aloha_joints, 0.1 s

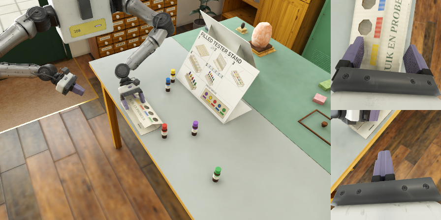R joints 65 67 -78 129 46 -30 -146, 493 -192 124, 62 61 -48, 70 -71 0, 0. L joints 91 16 -114 95 -141 67 101, 619 24 44, 71 1 -70, 1 -100 0, 80. Torso joints 303. Base. Camera 1516 -334 986, -60 36 -72, 50 86 1
[1.592, 0.277, -1.986, 1.656, -2.454, 1.164, 1.755, 0.85, 1.129, 1.170, -1.363, 2.244, 0.808, -0.529, -2.556, 0.00, 0.303, 0.000, 0.000, 0.000]

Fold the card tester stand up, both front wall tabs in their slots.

[1.591, 0.277, -1.987, 1.657, -2.456, 1.165, 1.756, 0.72, 1.121, 1.141, -1.360, 2.227, 0.787, -0.537, -2.543, 0.00, 0.302, 0.000, 0.000, 0.000]
